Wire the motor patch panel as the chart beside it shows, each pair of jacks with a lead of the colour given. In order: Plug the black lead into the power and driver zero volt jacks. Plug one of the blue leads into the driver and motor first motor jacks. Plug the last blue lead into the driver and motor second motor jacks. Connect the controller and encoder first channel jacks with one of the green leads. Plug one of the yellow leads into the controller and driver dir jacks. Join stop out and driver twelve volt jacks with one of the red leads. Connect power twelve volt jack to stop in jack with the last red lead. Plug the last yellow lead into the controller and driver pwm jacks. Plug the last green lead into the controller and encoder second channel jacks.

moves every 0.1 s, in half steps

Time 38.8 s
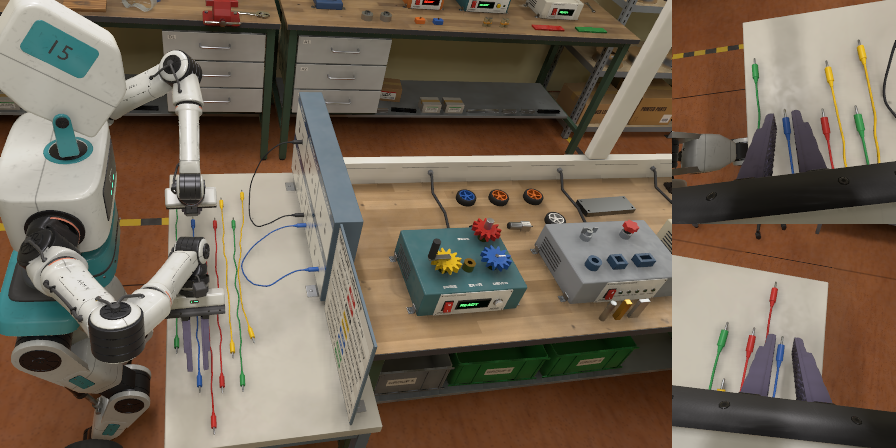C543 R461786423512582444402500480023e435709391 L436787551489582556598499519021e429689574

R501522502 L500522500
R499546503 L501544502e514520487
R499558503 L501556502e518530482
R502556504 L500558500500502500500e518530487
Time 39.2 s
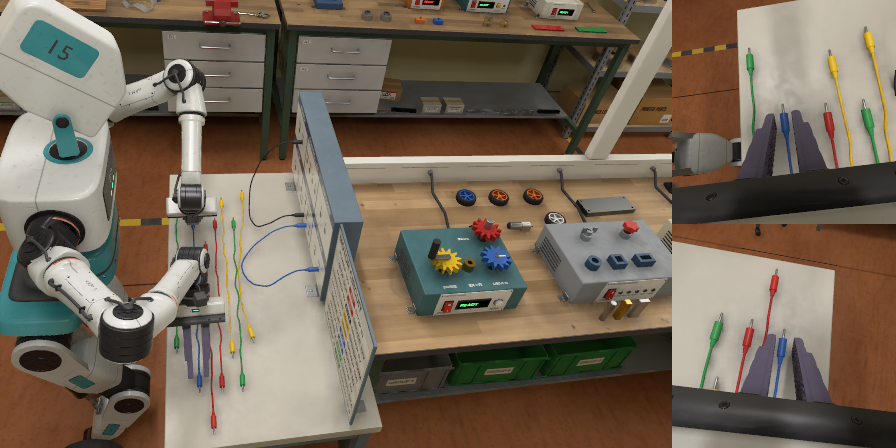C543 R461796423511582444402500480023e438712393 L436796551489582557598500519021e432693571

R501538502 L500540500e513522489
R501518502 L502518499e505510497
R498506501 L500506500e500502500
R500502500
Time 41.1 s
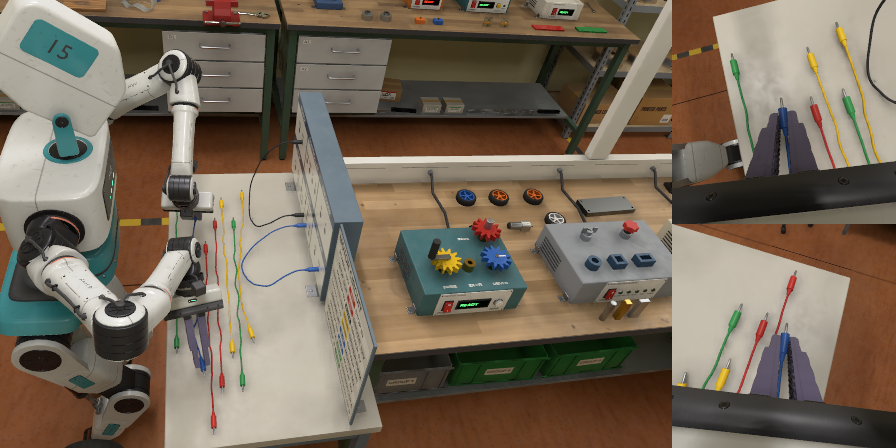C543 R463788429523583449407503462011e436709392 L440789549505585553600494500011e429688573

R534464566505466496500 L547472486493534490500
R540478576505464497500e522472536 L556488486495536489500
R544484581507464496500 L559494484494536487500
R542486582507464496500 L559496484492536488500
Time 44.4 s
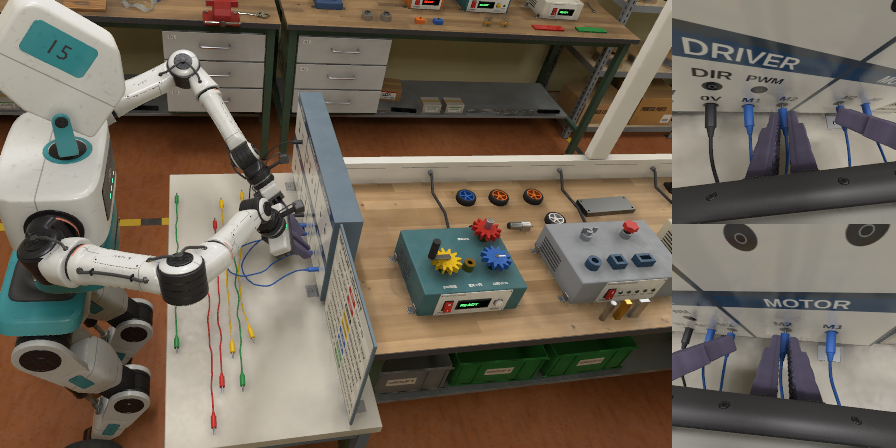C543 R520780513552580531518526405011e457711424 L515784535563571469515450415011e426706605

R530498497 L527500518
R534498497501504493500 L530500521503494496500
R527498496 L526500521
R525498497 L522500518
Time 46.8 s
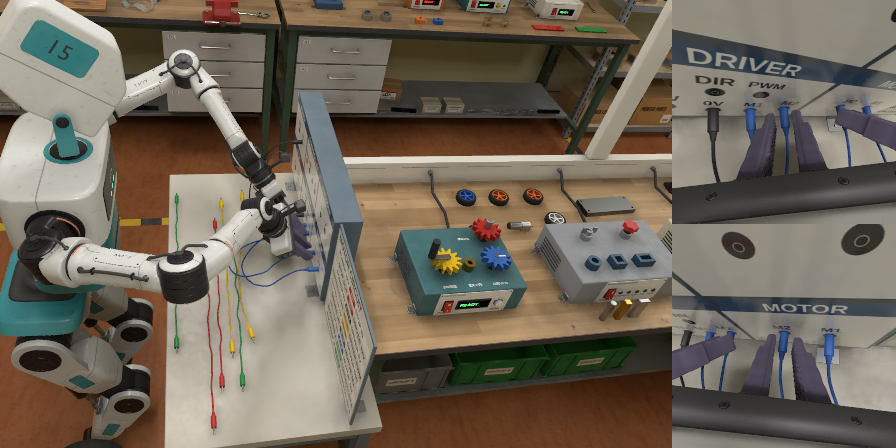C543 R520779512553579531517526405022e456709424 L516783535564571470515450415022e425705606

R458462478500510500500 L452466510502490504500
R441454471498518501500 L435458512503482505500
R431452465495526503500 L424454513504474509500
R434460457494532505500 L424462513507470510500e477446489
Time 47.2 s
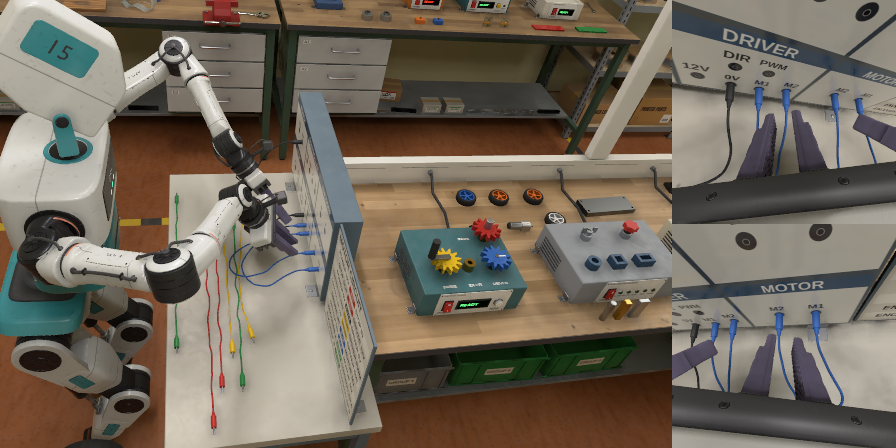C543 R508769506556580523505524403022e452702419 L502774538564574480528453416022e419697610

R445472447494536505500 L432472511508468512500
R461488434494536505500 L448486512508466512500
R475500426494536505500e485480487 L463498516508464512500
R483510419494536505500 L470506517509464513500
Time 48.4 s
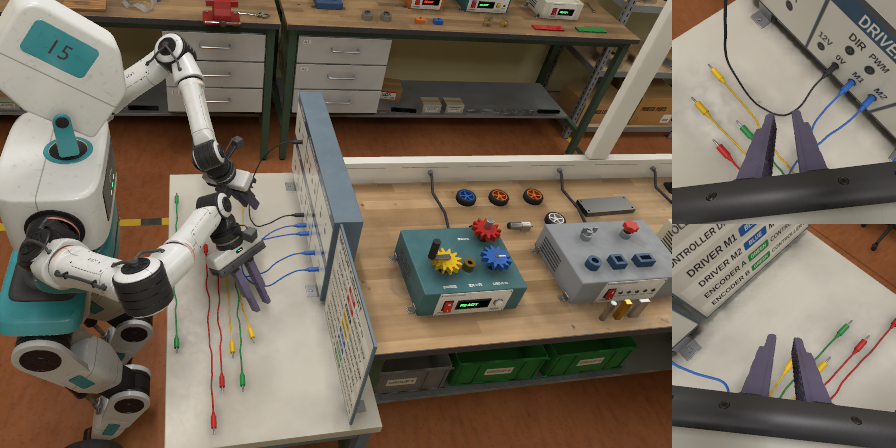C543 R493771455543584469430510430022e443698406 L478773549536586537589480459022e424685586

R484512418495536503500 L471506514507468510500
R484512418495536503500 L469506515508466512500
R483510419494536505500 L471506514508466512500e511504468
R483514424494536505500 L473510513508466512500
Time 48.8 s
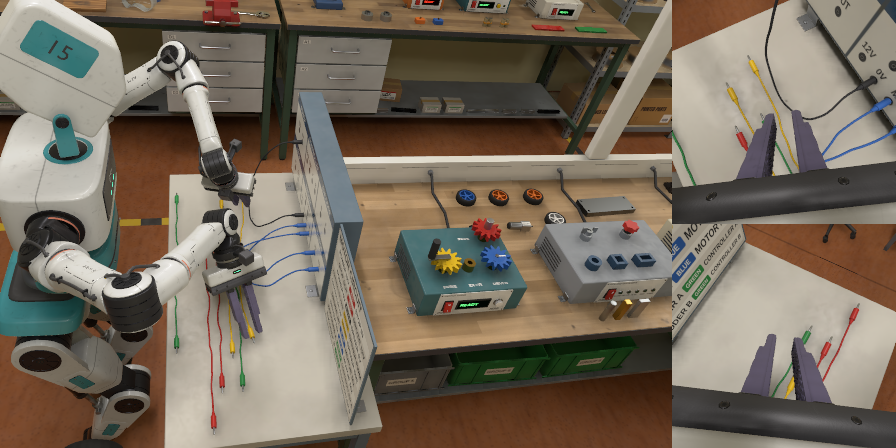C543 R489773437530584455413505451022e440701400 L471775552518586549598490483022e427686580

R486520431493536504500 L472516511507466510500
R488536448493534504500 L478532509507468510500
R491548469495532503500e518514514 L485546505507470510500
R495548485495524503500e521508521 L490546503506476508500
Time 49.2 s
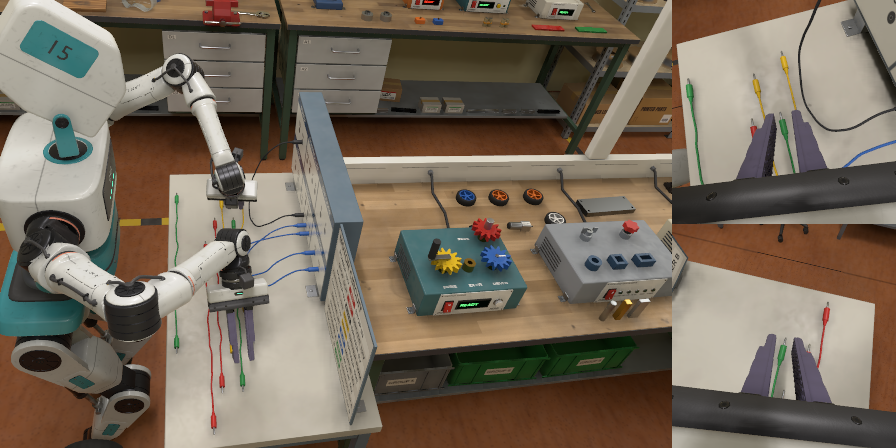C543 R486781425514583445403501476022e441704399 L466781554498583555600498508022e431693574

R496536495496516502500e520512517 L495536503504484505500
R496520500e511510508 L498520501501492502500
R500506500500502500500
L500500500
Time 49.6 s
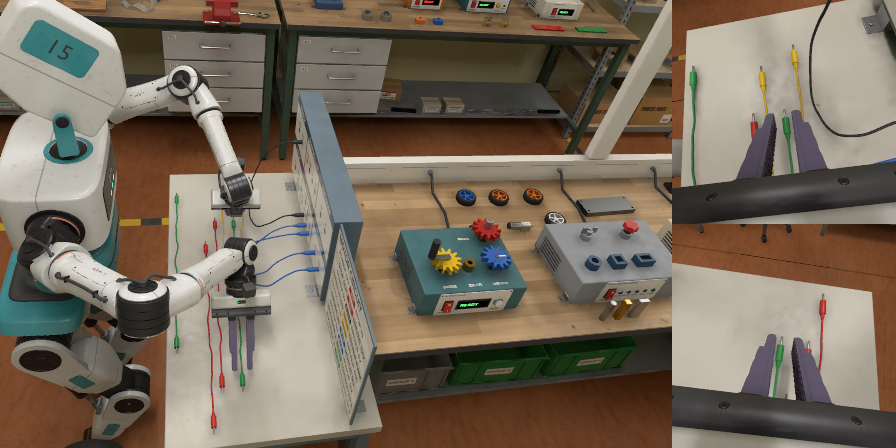C543 R485786425509582443401500484022e444706402 L466787554491582556599500516022e434697571

hold
R499502503 L500502500
R499518503 L499518498
R501540502 L497540499
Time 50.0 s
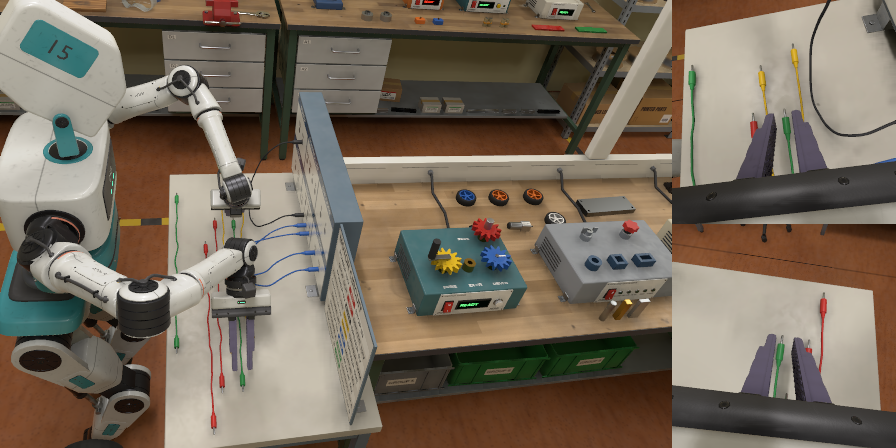C543 R485788425509582443401500484022e444706402 L465788554491582556599500515022e434698571

R501554502 L498554501
R502558504500502500500 L498558501500498500500
R501544502 L498544501
R500524500 L500524500
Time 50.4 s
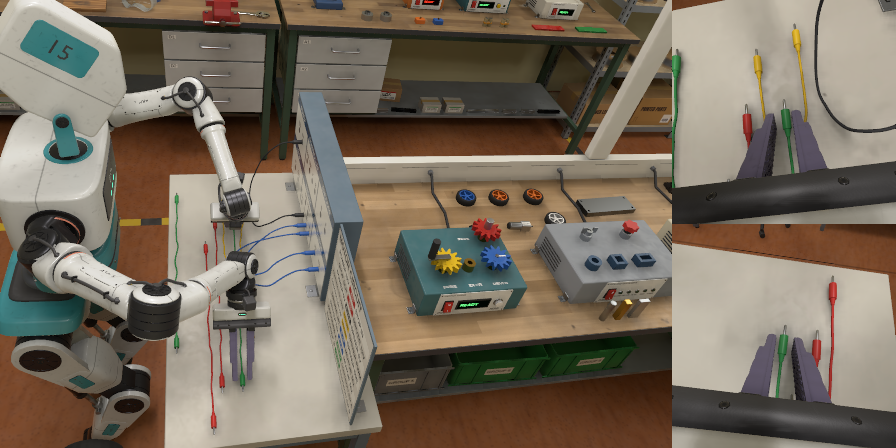C543 R486799425509581443401500485022e448712404 L465799554491582556599500516022e437704570

R498508501 L500508500
hold
hold
R500502500503500501478 L499504498500500500478
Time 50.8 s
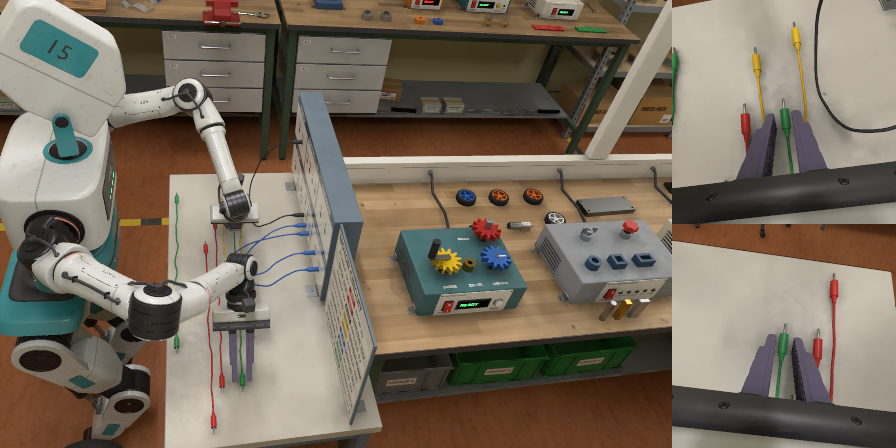C543 R485800425509582443401500485022e448712405 L465800554491582557599500516022e437705570

hold
hold
R500502500
hold
hold
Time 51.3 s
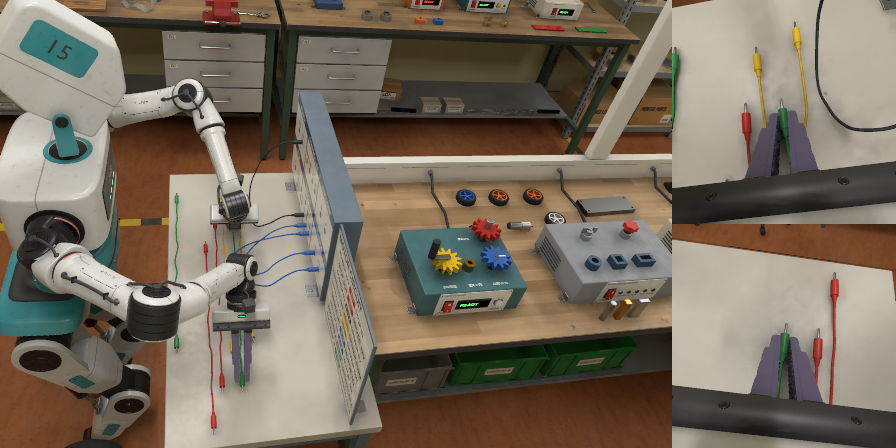C543 R485800426509582444401500485011e447712404 L465800554491582557599500516011e437705570

hold
hold
R497486499 L498490501
R493468499 L495470498
R487442502500498500500 L489442496500502500500
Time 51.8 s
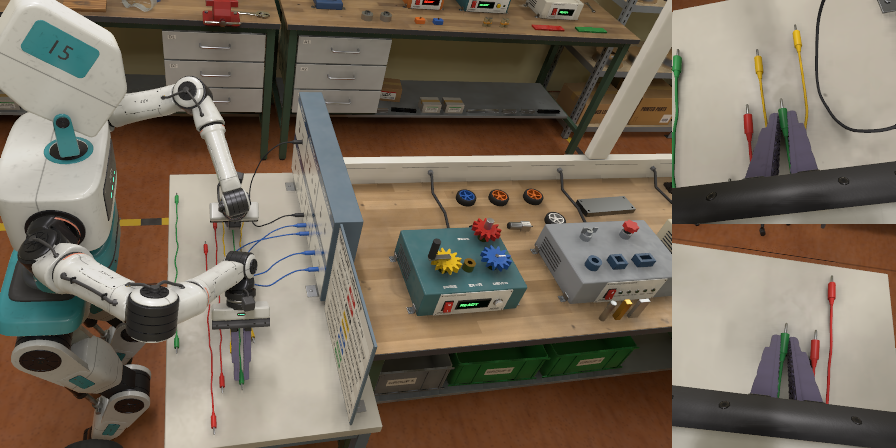C543 R485797425509582444401500485011e446711403 L464797554491582556599499516011e436703571

R482428500499494498500e477466485 L481428494500506500500
R476434501501488497500e469466477 L472434494499512498500
R470450502502480499500 L463448493499520498500
R464466504502472499500 L459464493496526497500e470452517
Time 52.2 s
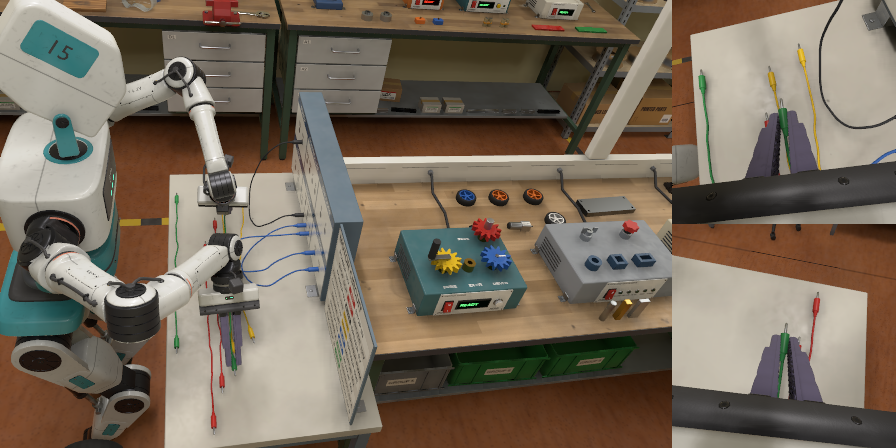C543 R479783426516583446403502475011e439704397 L458783552498583556600498506011e431692574

R465476510504468498500 L461476493496530497500
R477476520505466497500 L474476493496532495500
R494472534505466497500 L494472492497534495500
R511468550505466497500 L518468491498534496500
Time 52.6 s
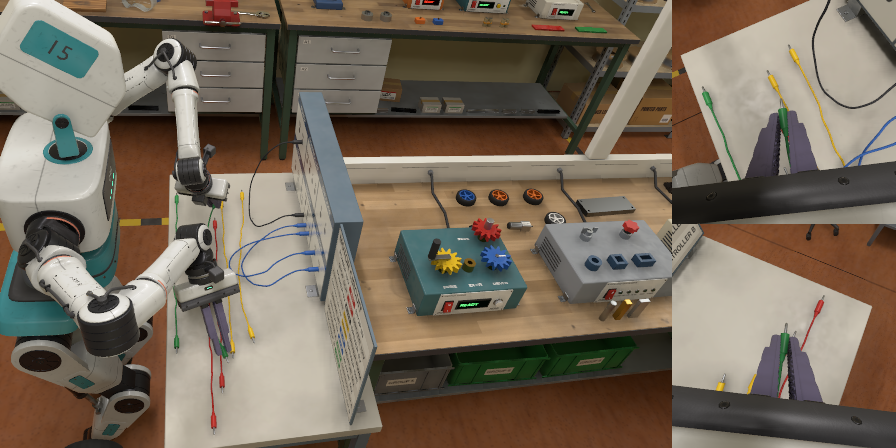C543 R474777431531584455413506450011e432704391 L453777551515584552598494481011e425683579

R525464564505466497500 L537462493496534497500
R533460571505466497500 L547460495496532495500
R535458572505466496500 L550460493496532493500
R534460570506464495500e505476520 L549460491496534493500
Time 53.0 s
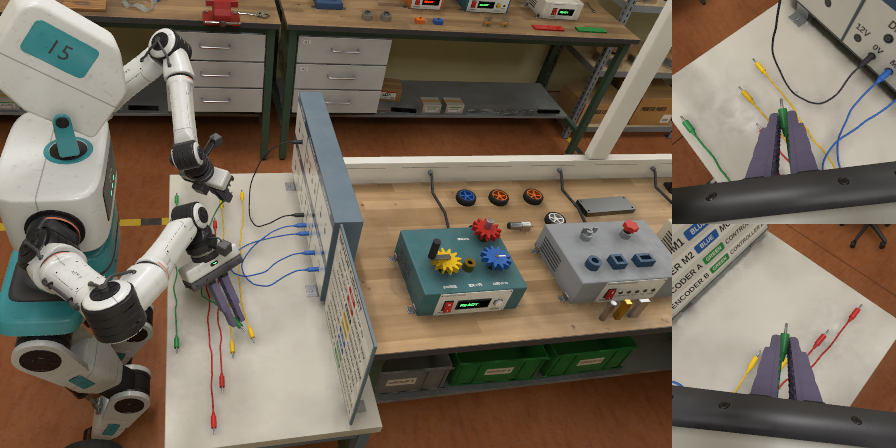C543 R481768446543584468429509430011e434699395 L462768549531584544590490457011e421680585

R533460571507464496500 L547458490497534495500
R533458573507466496500 L547458490496534495500
R533458573506466495500 L549458491495534494500
R532460574505464496500 L549458491496534493500
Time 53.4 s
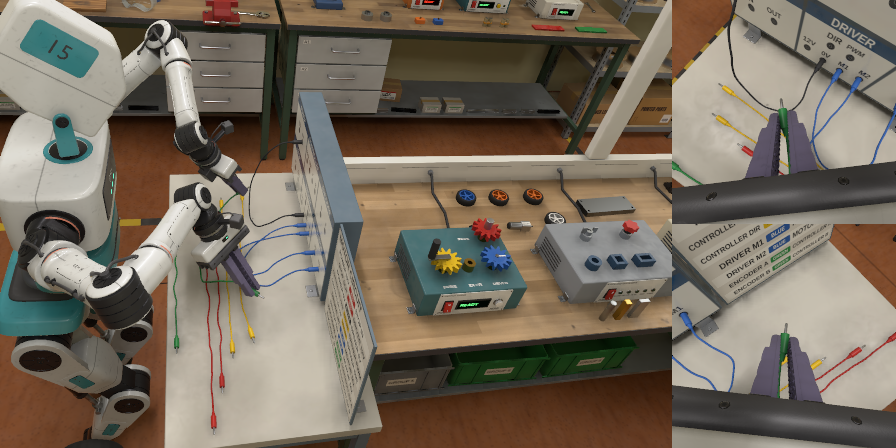C543 R488759462552584485451515414011e436695399 L473759547544584531575485435011e417679593

R532458574505464497500 L547458490496534493500
R531458572507464496500 L545460491497534495500e481502534
R529458573506464495500 L545460491497534495500
R529458573506466495500e507488519 L546458489495534494500
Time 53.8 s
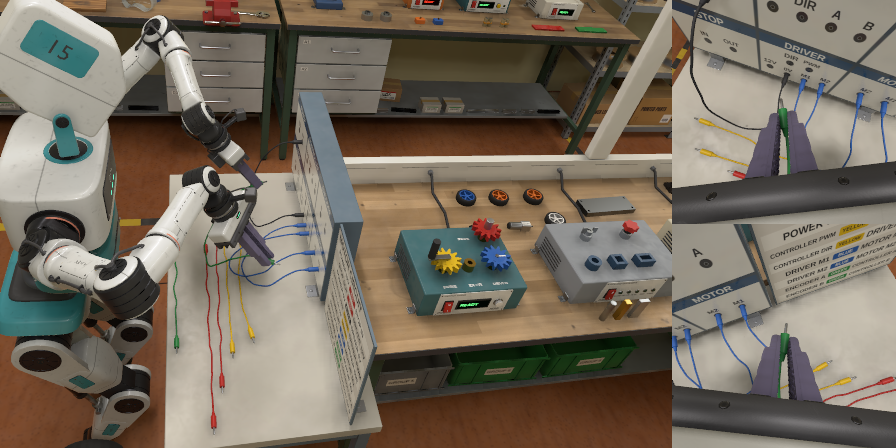C543 R495749478556583503477519405011e438693403 L483750545554583516555481418011e413680600

R533462571507466496500 L547460490495534494500
R538470564507466496500 L551468495497532495500
R544482554505468496500 L556480497497530495500
R555494540505472496500 L563496500497528495500
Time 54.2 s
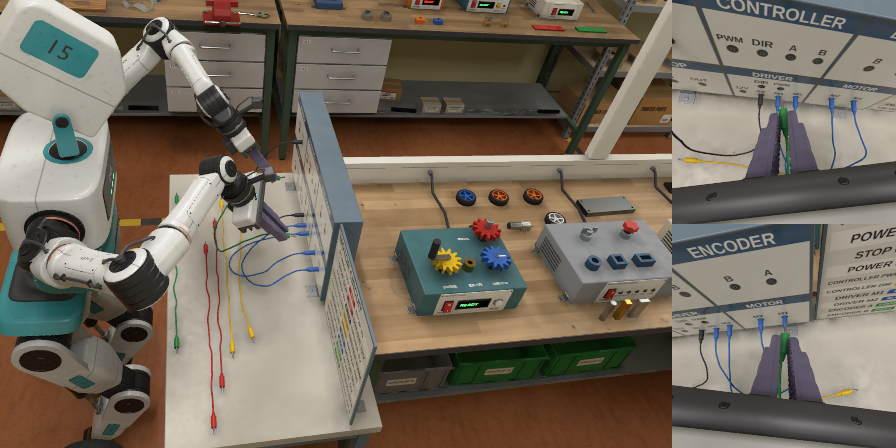C543 R504743492555581521503523403011e442693408 L495743543559581500532476408011e413685606

R560506526505476496500 L563508505497524495500
R549510514505482497500 L549510505498518496500
R530508507504488498500 L533508504498512496500
R515504504 L515504504
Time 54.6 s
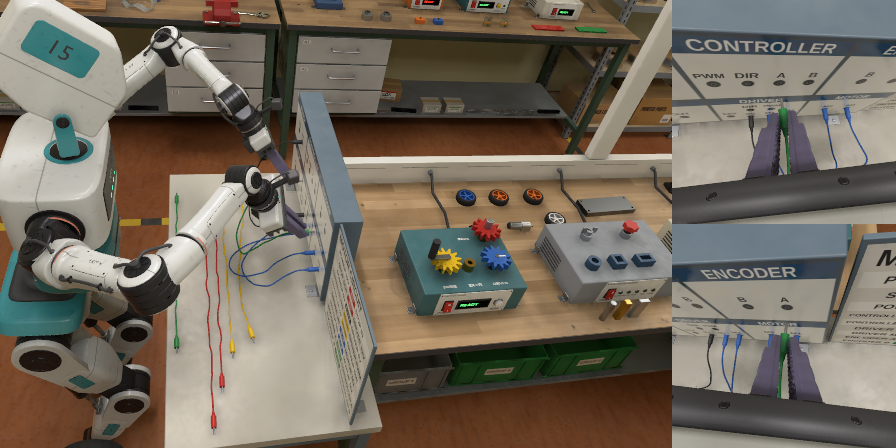C543 R514744496552579531517526405011e445698409 L506745544560579490518474405011e416692608

hold
hold
L499500498
hold
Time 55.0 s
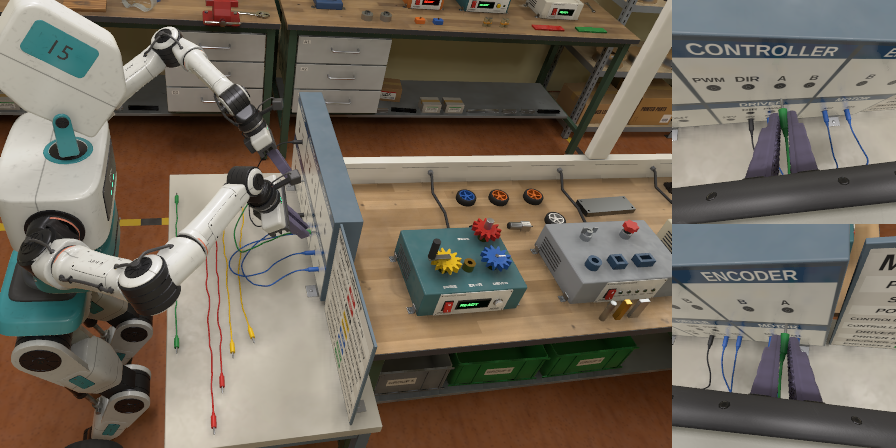C543 R515744496553579531517526405011e445698409 L506745544560579489517474405011e416692609

hold
hold
hold
R515500504 L514498502
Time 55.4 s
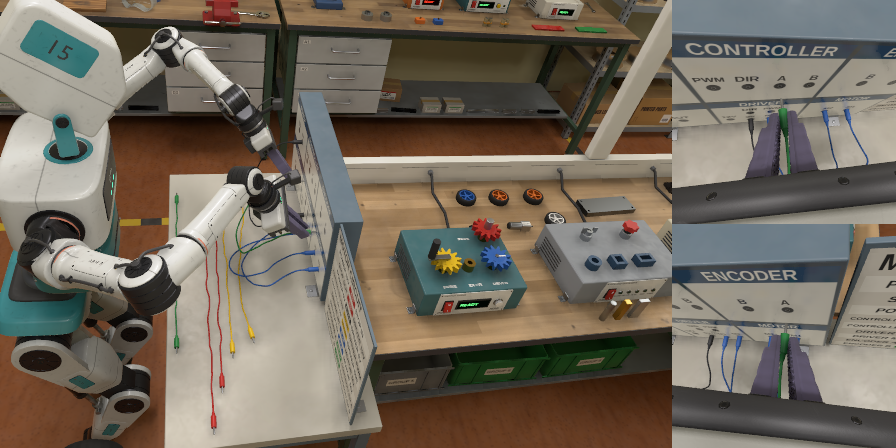C543 R515744496553579531517526405011e445698409 L506745544560579489517474405011e416692609

R528500506 L529498504
R529502508 L530500503
R524500504 L524500504e506498490
R520498504 L520498504
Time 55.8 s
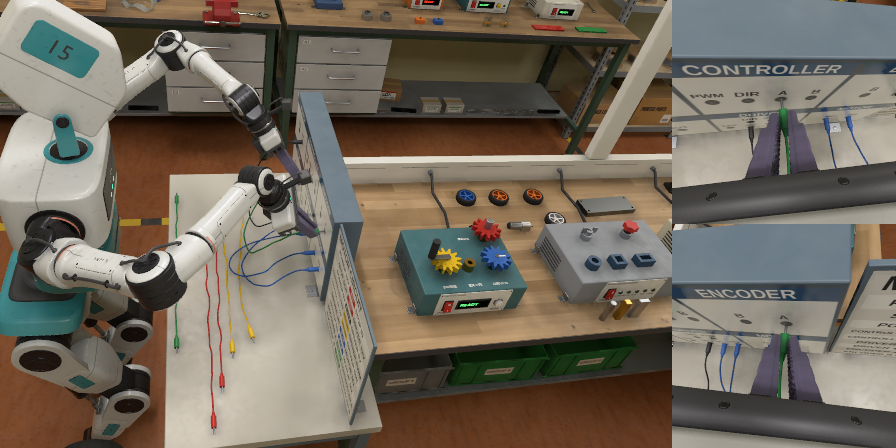C543 R521744498552579531517526405011e448699412 L511745545560580489518474405011e419692606

R521500503501500497500 L522498505
R528502502 L526500507500500496500
R529502499500502496500 L528502511
R533502499e502496508 L533502513502498495500
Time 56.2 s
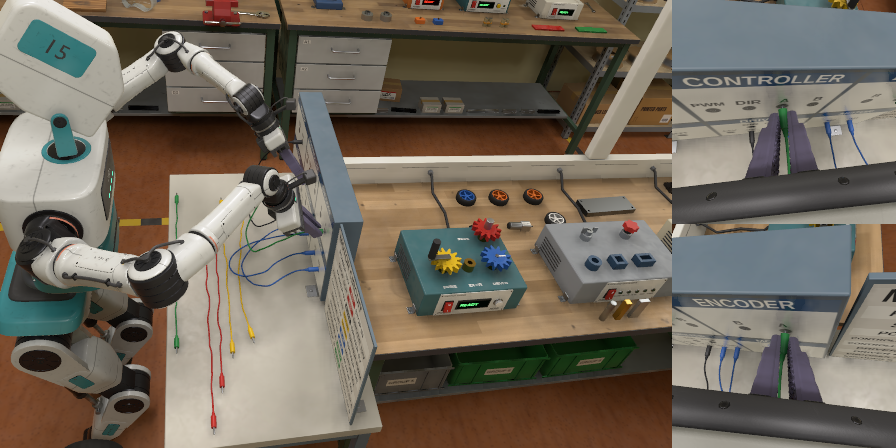C543 R523745498552579531518526405011e449700414 L514745545559580489517474405011e420694605

R537504498 L536504514
R530504497 L529502515
R528504498 L529502513
R517502498 L517500507500498496500
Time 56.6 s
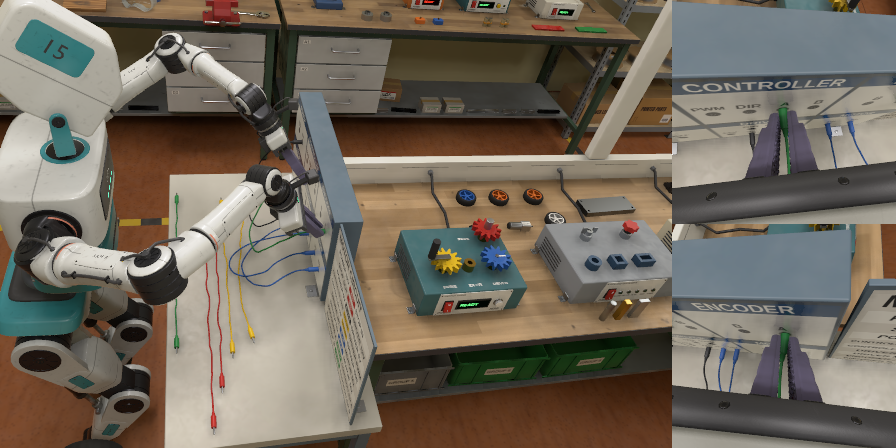C543 R524744498552580531518526405011e449699415 L515745546559580489517474405011e421694604

R506500499501502497500 L507498501
R502500499 L504498500
hold
R504500500 L504498500499500498500
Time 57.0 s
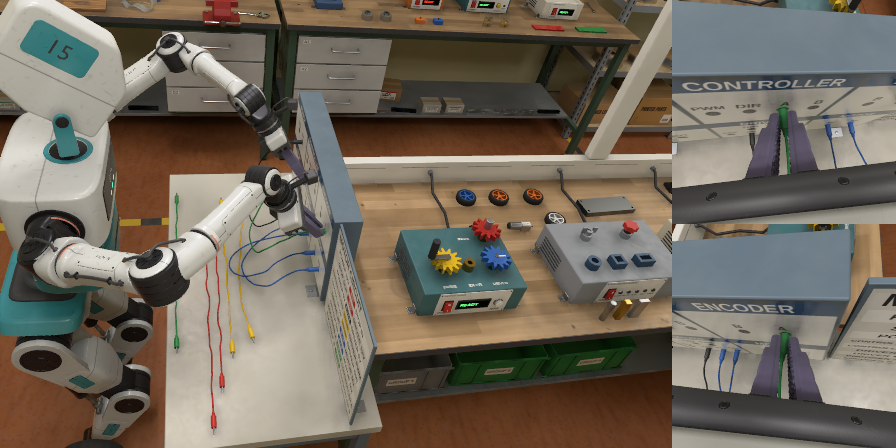C543 R524744498552579531517526405011e449699414 L515745546560580490517474405011e420693605

hold
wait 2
L504498500
R504500500499500498511 L504498500499500498511
hold
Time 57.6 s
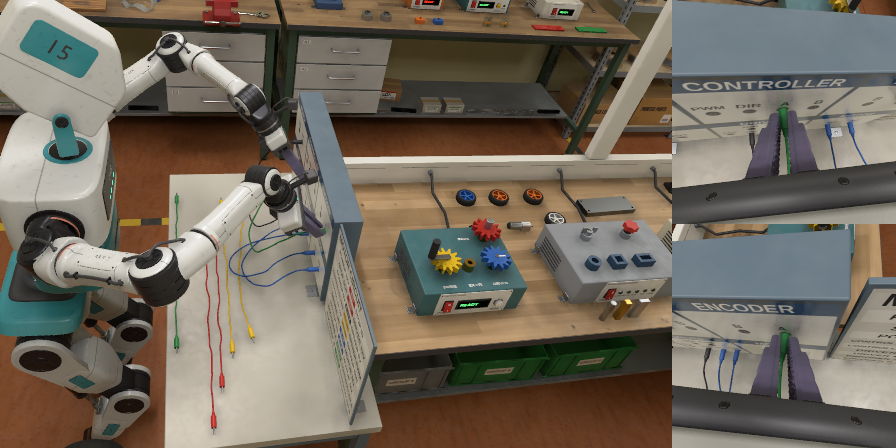C543 R524744498552579531517526405011e449699414 L515745546560580489517474405011e420693605

hold
R500502500
hold
hold
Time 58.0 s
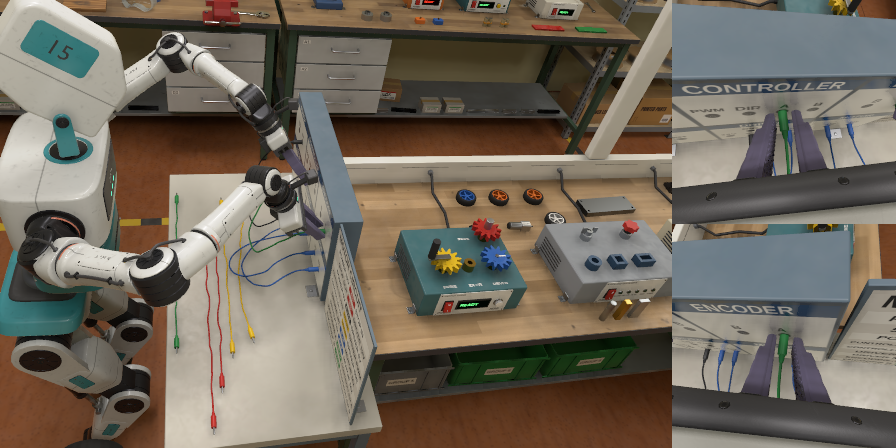C543 R524745498553579531518525405022e449699414 L515744545560579489517474405022e420693605

hold
R497496499 L496496500
R491490495 L491492500
R479484488501504502500 L478484504500496500500
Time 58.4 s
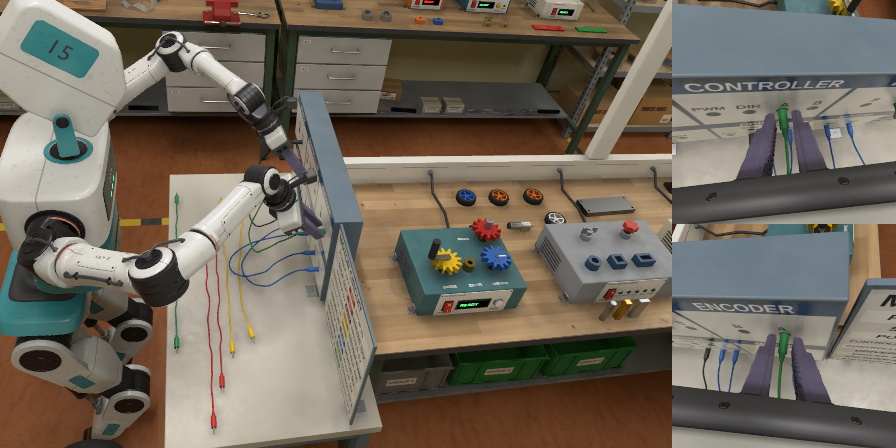C543 R523744498553579531518525405022e448698413 L514744546560579489517474405022e419693605

R467480478499508503500 L461478508501492502500
R461484470496518502500 L453484514504482503500
R458496465496526502500 L452496519504474505500
R459506462495532504500 L452508521503470505500
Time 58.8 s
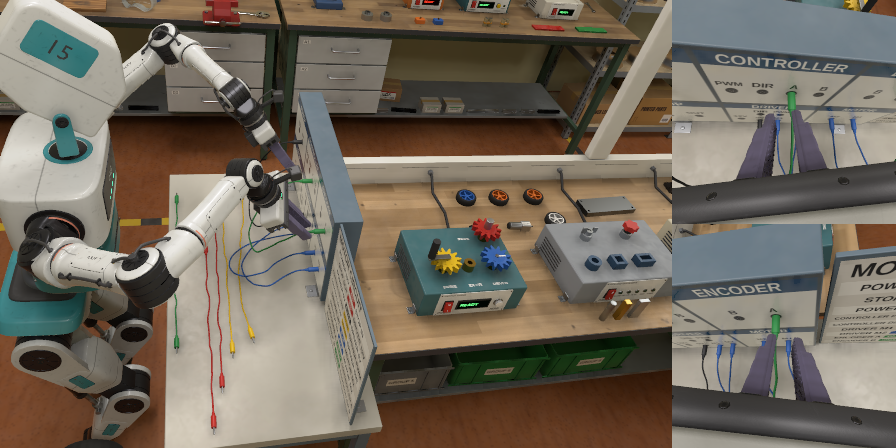C543 R515741492556580523505524403022e444695410 L505741549560580498530476408022e415688607

R461514461494534505500 L453514523504466507500
R464524464493534504500e490478507 L463518525504464507500e497476479
R466532463494536505500 L475524526504464507500e503480474
R470542461494536505500 L489530528505466506500
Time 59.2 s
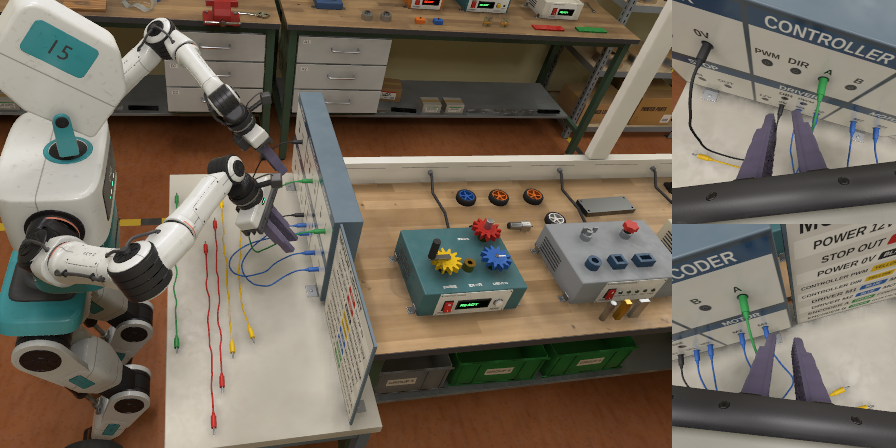C543 R507745483557582504478520405022e442691410 L497744554554582515554479419022e414683603

R473554462494534505500 L499536530505466506500
R473560464495534504500 L504540531504466507500
R473560464495536503500 L505538529503466505500
R471560463494536505500 L505538529504464505500
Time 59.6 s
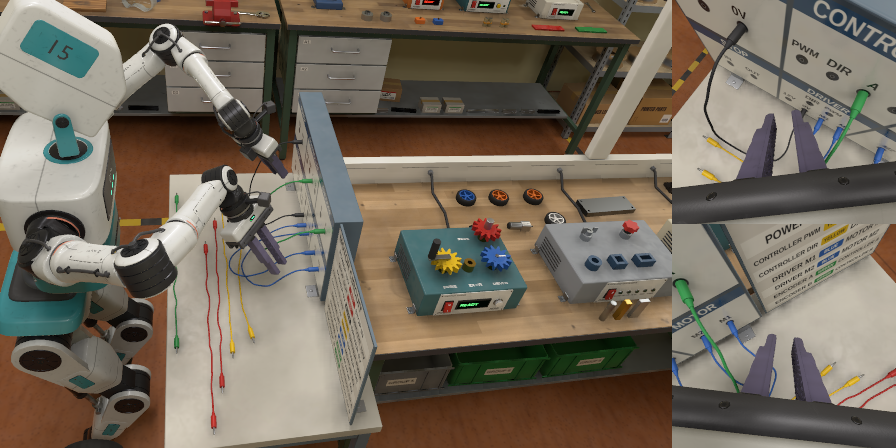C543 R501758475553584486452516413022e444692413 L497753561544584531575485435022e419685597

R471558463494536505500 L505540529504464505500
R471560463494536505500 L505540529503466505500
R472558465495534503500e515510522 L505538529503466505500
R473554467495534503500e516510523 L496538529505466506500
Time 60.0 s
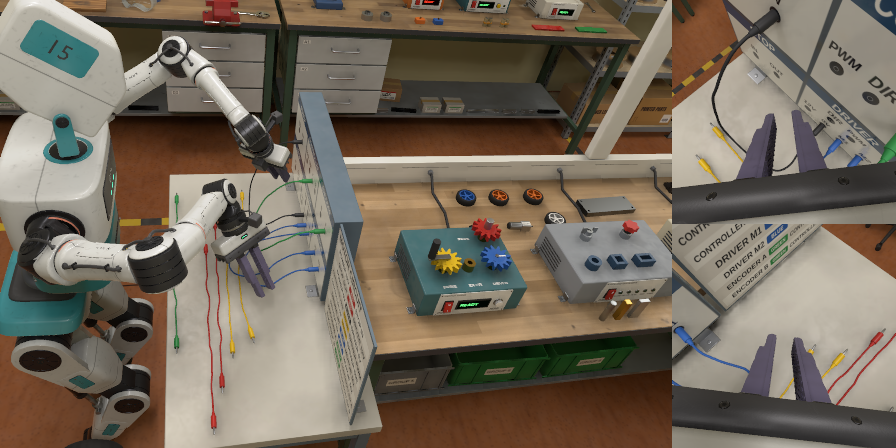C543 R494771467544584469430510429022e448694418 L498761567530585544590489458022e426689590

R476548469495536504500e519514524 L482542531505466506500
R481540476494536505500 L462546536504466505500
R486530485494534505500 L442550540504466505500
R489524487495534504500 L428552540503466505500
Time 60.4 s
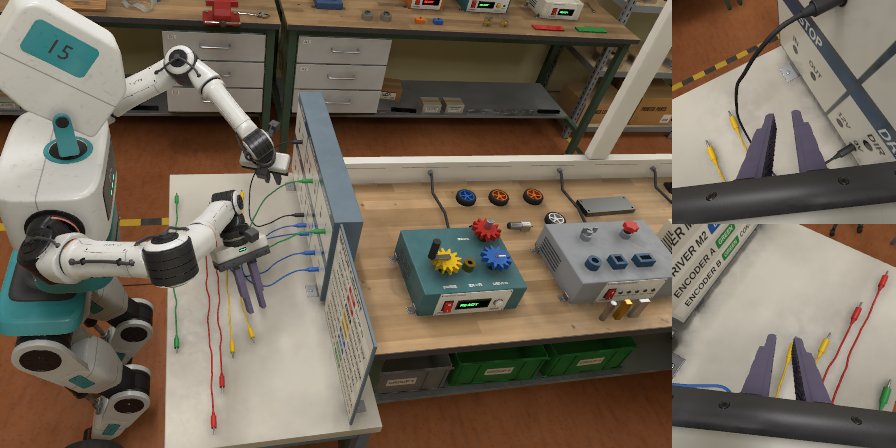C543 R490780462531584455413505450022e452697424 L490772575514584553598494483022e428693589

R490522489495534504500 L422554541503466505500
R491520491495534503500 L424552540503466505500
R492518493495532503500 L427548538504468507500e496512520
R495514494496524502500 L443536528503476505500
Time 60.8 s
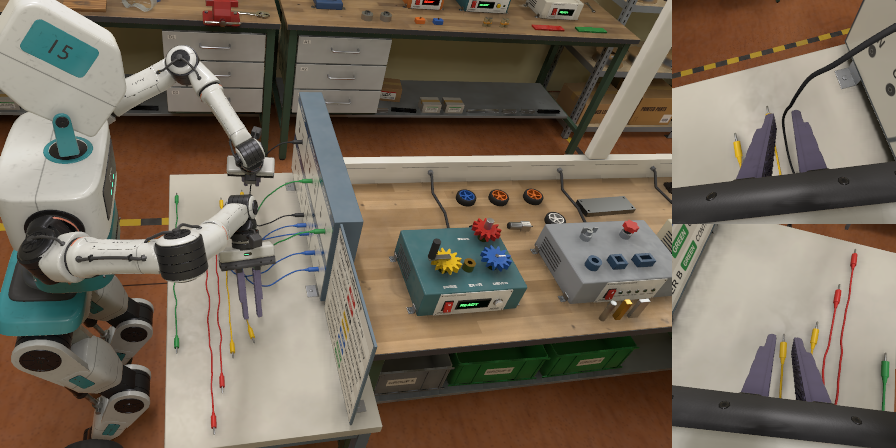C543 R488785460515582445403501474022e455701430 L474783584497583556600498508022e427696595

R497508495498516501500 L462524519502484504500
R497504499498508501500 L480512510501490502500
R500502500 L493504504
R500500500500500500500
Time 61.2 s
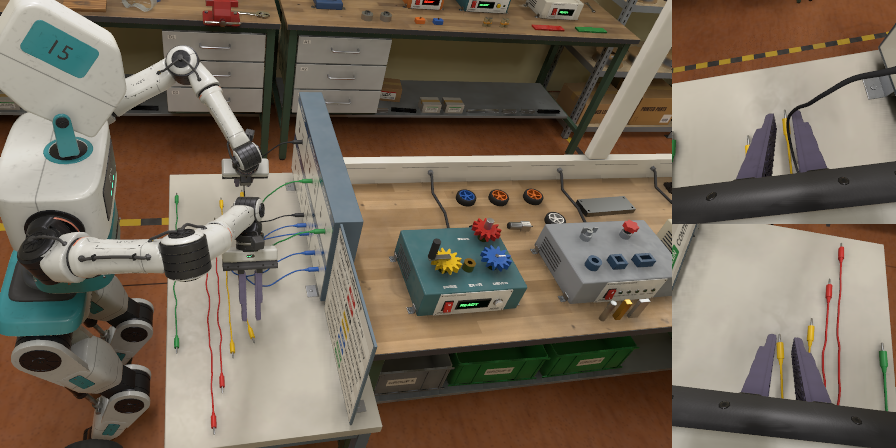C543 R487786459510582443402500482022e456703432 L468787587491582556599499517022e427698597

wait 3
R502500499
L502500499
hold
hold
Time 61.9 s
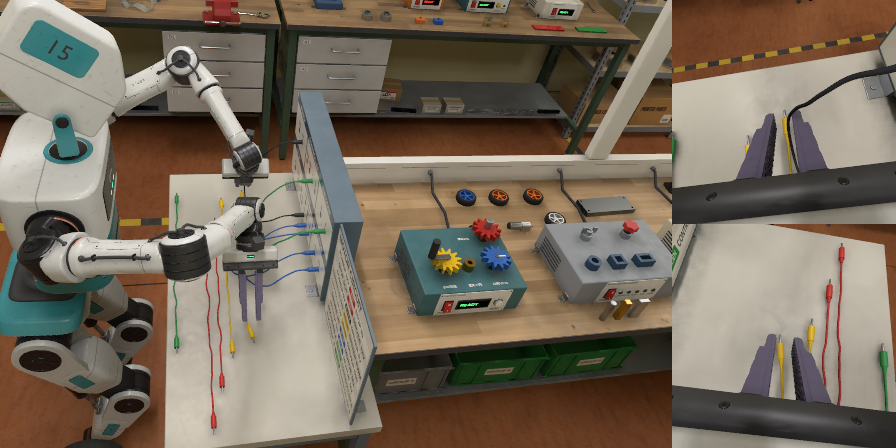C543 R487786459510582443402500482022e456703432 L469786587491582556599499517022e427698597

R500516500500494500500 L500518500
R500534500500486500500 L500536500500502500500
R502550499500480500500 L501550502500504500500e512538507
R502554499500478500500 L500554500500504500500e512546512
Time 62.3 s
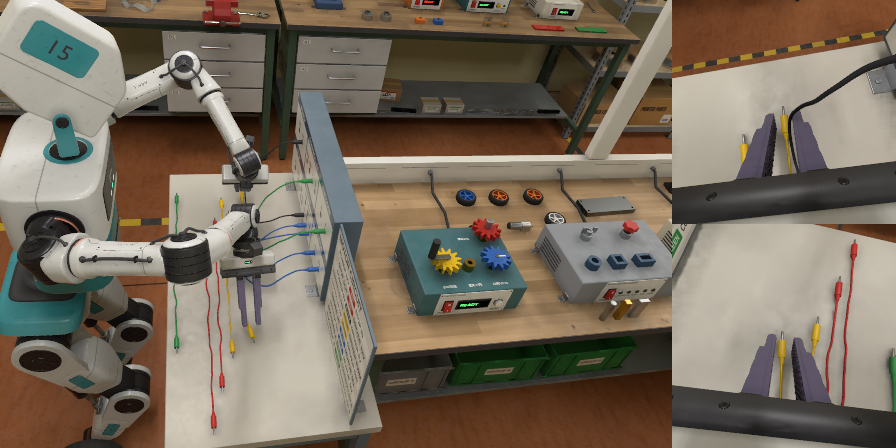C543 R488793459516582445404500473022e457706431 L469793587492582557599499515022e429702597

R500538500501484502500 L496538500
R498518501 L493518499500502500500
L488506499
R500502500 L486502498
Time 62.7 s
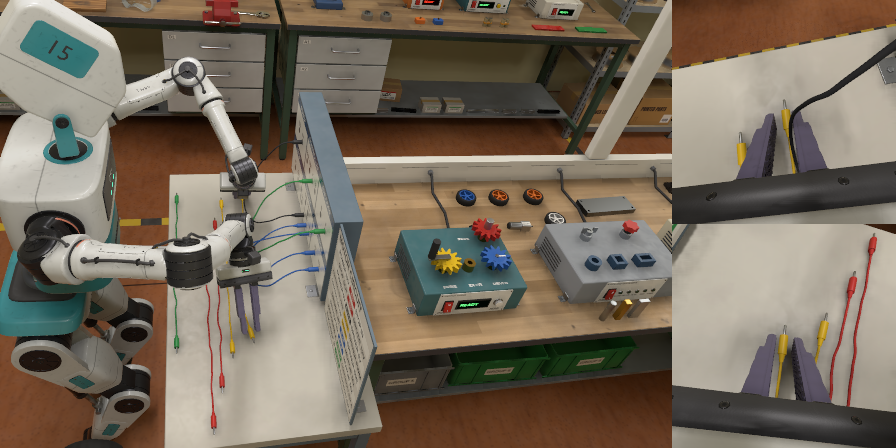C543 R487798459519582446406499466022e458708431 L467799587492582557599500514022e430706598

R500504500 L486502498
R500506500 L487506497
R500508500 L493508499
R500508500 L498508501
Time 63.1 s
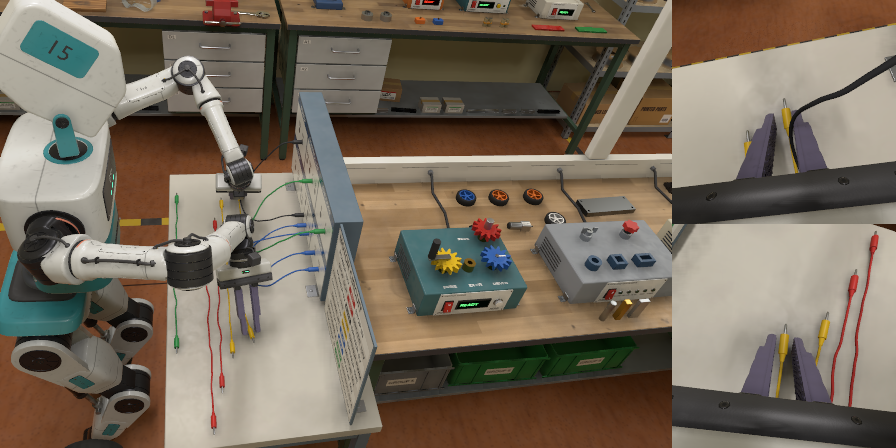C543 R487799459519582446406499466022e458709431 L465800586493582557599500514022e430706599

L500506500
hold
hold
R500502500500500500478 L500506500498500501478
hold
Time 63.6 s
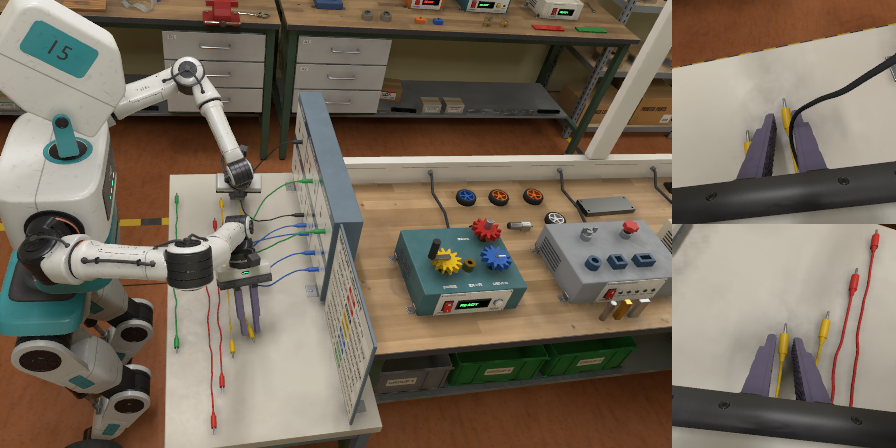C543 R487800459519582446406500466022e458709431 L465800586492582557599500514022e430706599

hold
R500502500500500500500 L500506500500500500500
hold
hold
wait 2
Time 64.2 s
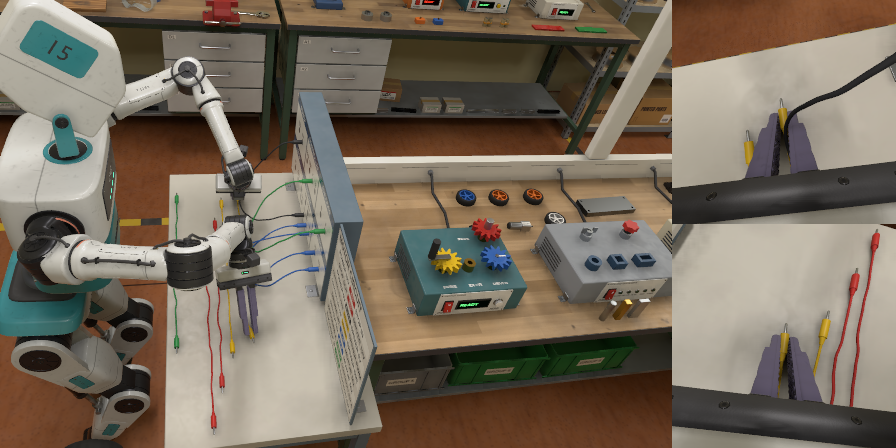C543 R487800459520582446406500466010e458709431 L465800586492582557599500514011e430706599

R500484500 L500490500
R501466502e493476499 L504470498
R502448504 L517444494499504498500
R502440504502498499500 L532428489499508498500
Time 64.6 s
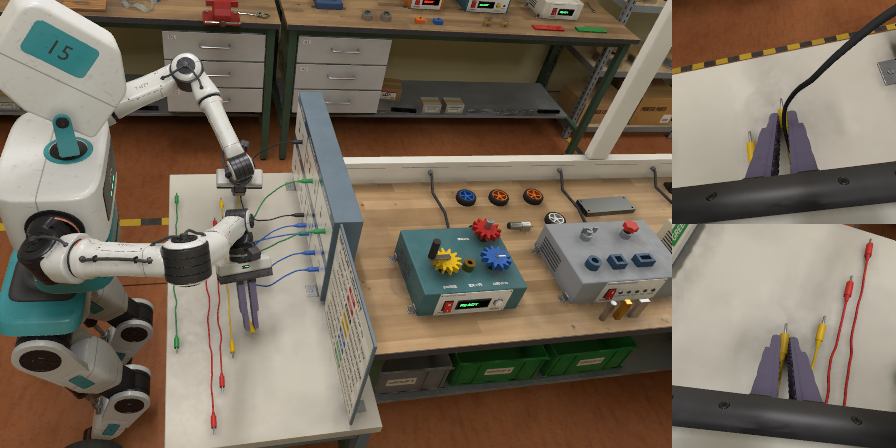C543 R488793459520582446406500466010e457705430 L466793586494582557599499512011e428703599

R502446504504496498500 L548430481499514498500
R501458506505494497500 L555440475498520496500
R489470505507492496500 L529456477498518496500
R475478503508490494500 L488474479498512496500
